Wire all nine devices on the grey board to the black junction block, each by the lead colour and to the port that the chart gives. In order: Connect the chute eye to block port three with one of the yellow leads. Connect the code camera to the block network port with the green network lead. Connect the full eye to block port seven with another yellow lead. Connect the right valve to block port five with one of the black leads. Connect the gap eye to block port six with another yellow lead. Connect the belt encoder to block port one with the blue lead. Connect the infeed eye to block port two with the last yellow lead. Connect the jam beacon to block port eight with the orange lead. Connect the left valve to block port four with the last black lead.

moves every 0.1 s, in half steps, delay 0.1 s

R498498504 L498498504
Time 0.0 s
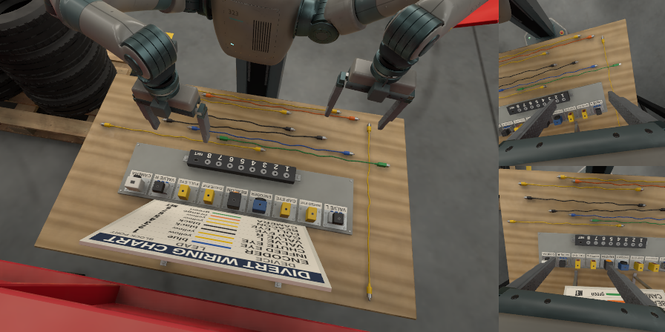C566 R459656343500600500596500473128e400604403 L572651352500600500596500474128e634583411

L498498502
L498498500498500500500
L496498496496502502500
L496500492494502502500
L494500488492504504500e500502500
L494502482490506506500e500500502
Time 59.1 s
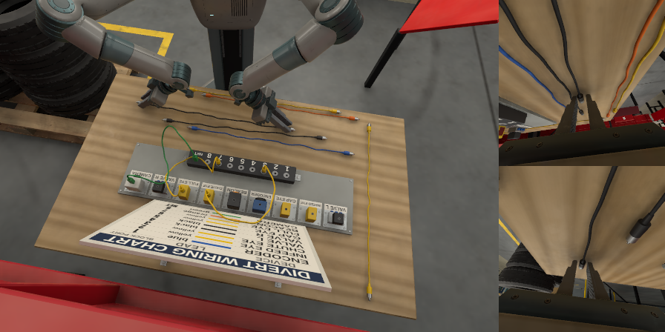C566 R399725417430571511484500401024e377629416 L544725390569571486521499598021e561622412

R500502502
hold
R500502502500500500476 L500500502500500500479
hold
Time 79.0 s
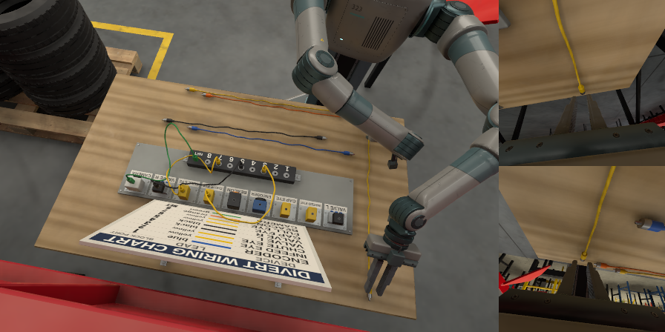C566 R622719392508571570401500511024e549646390 L596718248485571431598500478023e668641347

hold
L500496504
hold
hold
R500510504500504502500 L500508502500498500500
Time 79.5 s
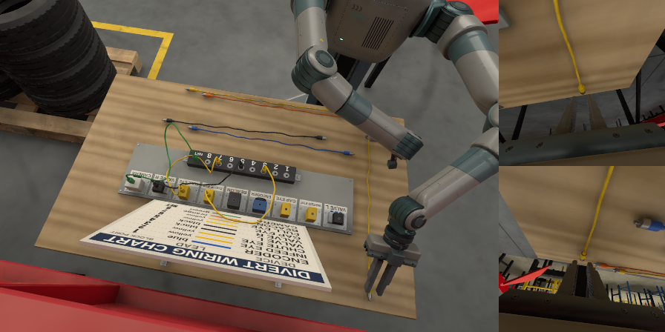C566 R622719392508571570401500511024e548646390 L596718248485571431598500478023e668641347

R500520504500508502500 L502520502500496500500
R498530504500510502500 L502530502
R498532502500512500500 L504532500500494500500
R498528504 L502526502
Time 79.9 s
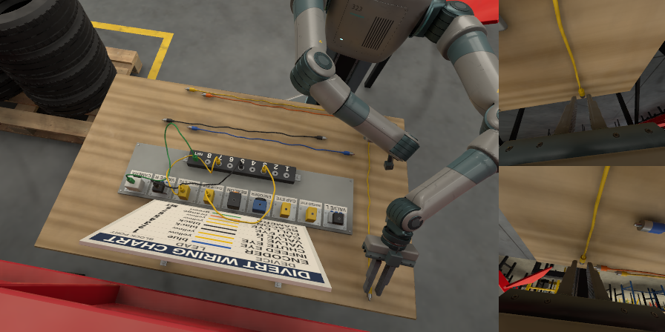C566 R622722392510571570401499515024e548648390 L597722248486571431598500480023e667643347

R498520504 L502520502
R498510502
R500504502 L500502504
hold
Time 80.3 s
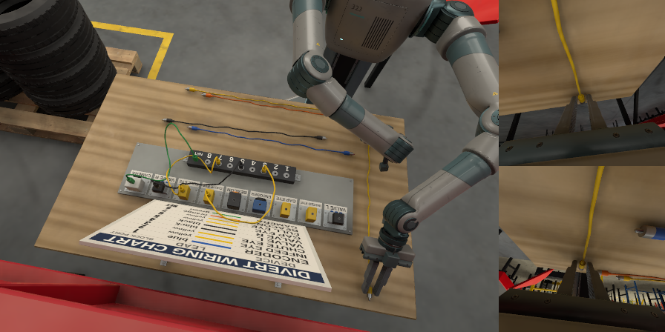C566 R622725392512570570402500517024e546650390 L597725248487571431598500481023e666645346

R500502502498500500476 L500498504500500500476
hold
hold
hold
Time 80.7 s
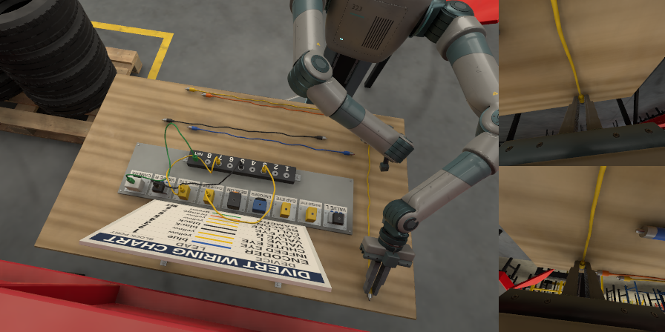C566 R622725392512571570402500517013e546650390 L597725248487571431598500481013e666645346

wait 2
R496482498496500502500 L500478508504500500500
R492458492490500502500 L502454516508498498500
R478424484480498504500 L504420536518486498500
R462400480472496504500 L508400556528472496500
